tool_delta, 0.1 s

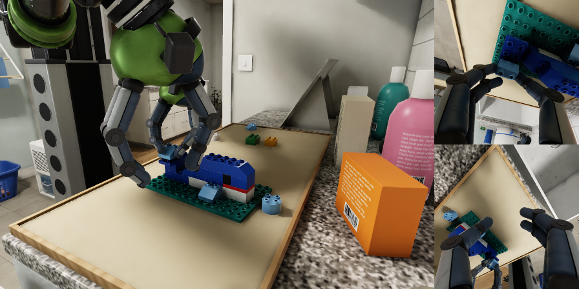R -56 107 267, 0 100 0, -88 0 -48, 43, tips 0 -31 145, 12 29 147, -12 30 146. L -93 162 487, -21 94 -25, 93 12 -34, 20, tips 0 20 146, 12 -22 147, -12 -13 144. Base. Camera 251, 0 30 95, 100 0 0

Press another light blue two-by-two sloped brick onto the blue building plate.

R500500500500500500501t500500500i500500500m500500500 L501499502499501500485t500492497i500514496m500500500 B500500500
